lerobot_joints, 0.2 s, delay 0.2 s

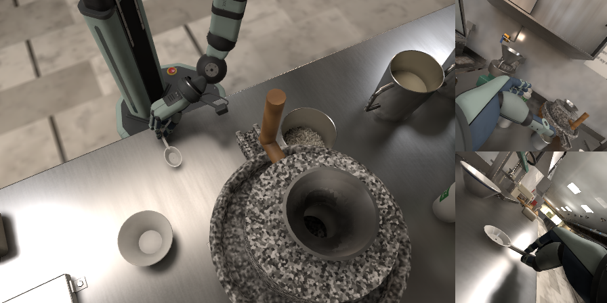R joints 102 -10 -6 118 40 -27 138, 247 -398 20, -16 -43 -89, -64 -64 43, 0, tips 11 31 104, 14 46 105, 5 34 63, -8 34 49. L joints 138 38 22 98 -41 -14 27, 556 73 417, -16 -98 -12, -99 16 0, 81, tips 13 10 103, 18 -89 104, 3 -89 105, -11 -90 102. Torso joints 756. Camera 535 -717 768, -15 40 -91, 94 33 -1
{"right_j1.pos": 101.7, "right_j2.pos": -10.2, "right_j3.pos": -5.7, "right_j4.pos": 117.8, "right_j5.pos": 39.9, "right_j6.pos": -26.6, "right_j7.pos": 138.2, "right_grip.pos": 0, "right_thumb_x.pos": 11.3, "right_thumb_y.pos": 31.5, "right_thumb_z.pos": 103.8, "right_index_x.pos": 13.6, "right_index_y.pos": 45.6, "right_index_z.pos": 105.4, "right_middle_x.pos": 4.9, "right_middle_y.pos": 34.2, "right_middle_z.pos": 63.0, "right_ring_x.pos": -8.2, "right_ring_y.pos": 33.6, "right_ring_z.pos": 49.2, "left_j1.pos": 137.5, "left_j2.pos": 37.6, "left_j3.pos": 21.9, "left_j4.pos": 97.7, "left_j5.pos": -40.9, "left_j6.pos": -14.4, "left_j7.pos": 26.5, "left_grip.pos": 100, "left_thumb_x.pos": 12.6, "left_thumb_y.pos": 10.3, "left_thumb_z.pos": 103.3, "left_index_x.pos": 17.8, "left_index_y.pos": -89.0, "left_index_z.pos": 104.3, "left_middle_x.pos": 3.3, "left_middle_y.pos": -89.5, "left_middle_z.pos": 105.3, "left_ring_x.pos": -10.6, "left_ring_y.pos": -90.1, "left_ring_z.pos": 102.1, "t1.pos": 756.4}

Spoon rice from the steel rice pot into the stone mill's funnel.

{"right_j1.pos": 106.7, "right_j2.pos": -11.2, "right_j3.pos": -5.2, "right_j4.pos": 122.1, "right_j5.pos": 40.0, "right_j6.pos": -26.5, "right_j7.pos": 136.9, "right_grip.pos": 1, "right_thumb_x.pos": 15.0, "right_thumb_y.pos": 47.5, "right_thumb_z.pos": 97.2, "right_index_x.pos": 16.4, "right_index_y.pos": 29.1, "right_index_z.pos": 97.5, "right_middle_x.pos": 4.9, "right_middle_y.pos": 34.3, "right_middle_z.pos": 63.2, "right_ring_x.pos": -8.2, "right_ring_y.pos": 33.6, "right_ring_z.pos": 49.1, "left_j1.pos": 137.6, "left_j2.pos": 37.6, "left_j3.pos": 21.9, "left_j4.pos": 97.8, "left_j5.pos": -40.9, "left_j6.pos": -14.4, "left_j7.pos": 26.5, "left_grip.pos": 100, "left_thumb_x.pos": 12.6, "left_thumb_y.pos": 10.3, "left_thumb_z.pos": 103.3, "left_index_x.pos": 17.8, "left_index_y.pos": -89.0, "left_index_z.pos": 104.3, "left_middle_x.pos": 3.3, "left_middle_y.pos": -89.5, "left_middle_z.pos": 105.3, "left_ring_x.pos": -10.6, "left_ring_y.pos": -90.1, "left_ring_z.pos": 102.1, "t1.pos": 756.5}
